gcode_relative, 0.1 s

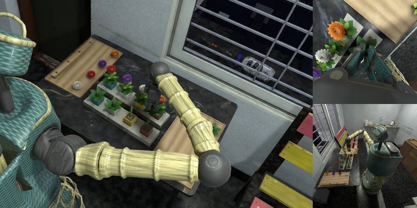R 541 -332 207, 0 -1 -100, -95 -30 0, 11. Base. Camera -382 -664 1428, 60 20 -77, 48 -86 15

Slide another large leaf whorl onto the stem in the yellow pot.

G91 G1 X-0.5 Y10.7 Z1.2 A0.0 B0.0 C0.0 S6.9
